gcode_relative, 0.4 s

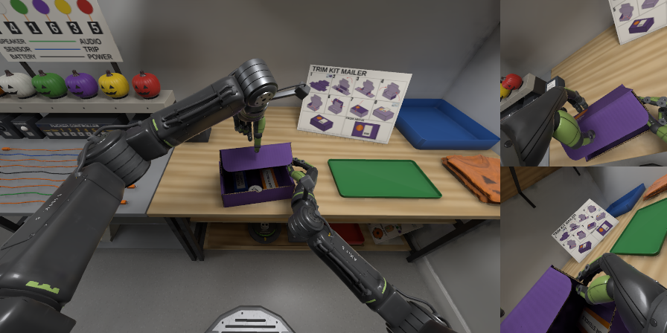R 544 -131 128, 86 47 -19, 48 -88 1, 0, tips 17 41 123, 25 56 127, 7 55 126, -10 43 56, -22 42 51. L 540 -12 222, -11 -3 -99, -98 -17 11, 44, tips 15 -17 124, 24 -76 125, 6 -77 125, -10 -40 66, -22 -39 60. Base. Head 0 46. Camera 103 -1 574, 69 1 -72, 1 -100 0

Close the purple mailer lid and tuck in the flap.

T2 G91 G1 X3.5 Y-11.0 Z-28.1 A1.0 B1.3 C-1.0 S44.3
